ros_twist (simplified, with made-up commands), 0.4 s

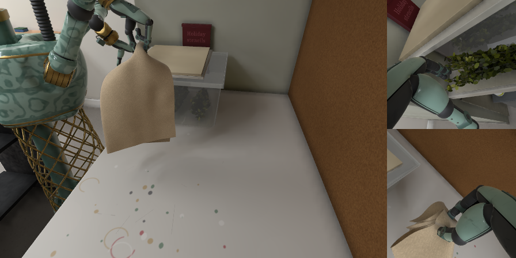R 315 -450 319, 0 -1 -100, 81 -59 0, 5, tips 12 23 104, 15 44 106, 5 38 53. L 325 -55 147, 0 0 -100, -100 0 0, 81, tips 13 10 103, 18 -89 104, 3 -89 105. Camera 204 -1045 482, 32 76 -57, 92 -39 1

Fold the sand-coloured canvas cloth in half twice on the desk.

right_twist: {linear: {x: 0.001, y: 0.001, z: -0.001}, angular: {x: 0.01, y: -0.01, z: 0.00}}
right_gripper: {position: 0.000}
right_thumb: {thumb_x: 0.000, thumb_y: 0.000, thumb_z: 0.000}
right_index: {index_x: 0.000, index_y: 0.000, index_z: 0.000}
right_middle: {middle_x: 0.000, middle_y: 0.000, middle_z: 0.000}
left_twist: {linear: {x: -0.001, y: -0.001, z: 0.000}, angular: {x: 0.00, y: 0.00, z: 0.00}}
left_gripper: {position: 0.081}
left_thumb: {thumb_x: 0.000, thumb_y: 0.000, thumb_z: 0.000}
left_index: {index_x: 0.000, index_y: 0.000, index_z: 0.000}
left_middle: {middle_x: 0.000, middle_y: 0.000, middle_z: 0.000}
